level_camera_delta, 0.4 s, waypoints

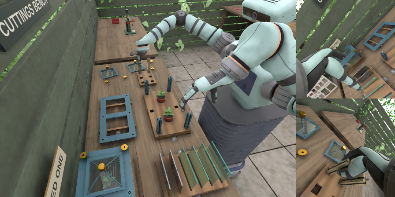R -67 574 983, 0 100 0, -20 0 98, 26, tips 13 21 104, 20 59 105, 6 60 105. L 144 311 304, 0 100 0, 98 0 20, 81, tips 13 10 103, 18 -89 104, 3 -90 105. Base. Camera 690, -1 69 72, 100 1 0

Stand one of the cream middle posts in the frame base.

R500501499500499500495t500500501i500498499m500498499 L500500499500500500500 B500500500
